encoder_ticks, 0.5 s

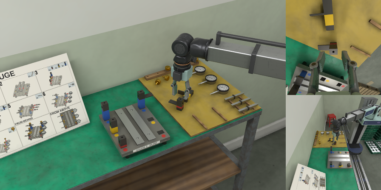R joints 54 89 134 134 0 -89 -84, 480 -587 95, 0 0 -100, -50 86 0, 43. Torso joints 702. Base. Camera 1103 341 926, -35 -72 -60, -89 45 -3
2660,3063,134,134,2047,1032,1092,43,702,0,0,2048

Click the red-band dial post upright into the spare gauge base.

2659,3028,135,135,2047,1067,1093,43,702,0,0,2048
